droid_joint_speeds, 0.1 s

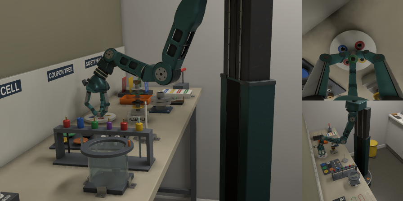R joints 46 16 92 30 -81 133, 423 -274 37, 0 0 -100, -100 -7 0, 20, tips 0 -18 151, 17 10 151, -16 9 151. Torso joints 760. Base. Camera 556 1210 423, -23 -95 -23, -97 25 -3

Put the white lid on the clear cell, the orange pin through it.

[0.01, 0.06, 0.23, -0.01, -0.26, 0.14, 0.96, 0.000, -0.023, 0.008, 0.030, 0.020, 0.020, -0.028, 0.019, 0.020, 0.000, 0.000, 0.000, 0.00]
